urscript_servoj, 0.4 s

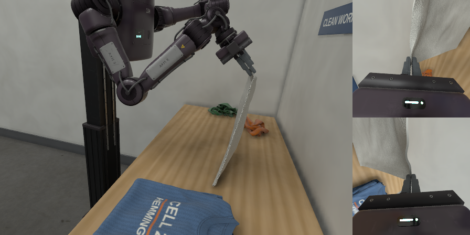R joints 27 0 -17 113 -20 -95 -57, 598 -84 1277, 70 6 -71, 71 6 70, 3. L joints 111 44 -103 116 -73 -29 74, 577 165 1279, 70 6 -71, -71 -6 -71, 4. Torso joints 940. Base. Camera 630 -850 1372, -33 88 -36, 93 37 7
servoj([0.4661, 0.0051, -0.2982, 1.9688, -0.3550, -1.6571, -0.9939]) # right
rq_move(249) # right
servoj([1.9417, 0.7654, -1.8028, 2.0198, -1.2810, -0.5116, 1.2888]) # left
rq_move(245) # left
set_torso([0.940])
set_base([0.000, 0.000, 0.0000])

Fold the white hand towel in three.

servoj([0.5788, 0.0350, -0.3164, 1.8708, -0.3467, -1.5633, -0.9695]) # right
rq_move(255) # right
servoj([1.9495, 0.7512, -1.7867, 1.9172, -1.2142, -0.5543, 1.1780]) # left
rq_move(252) # left
set_base([0.000, 0.000, -0.0002])
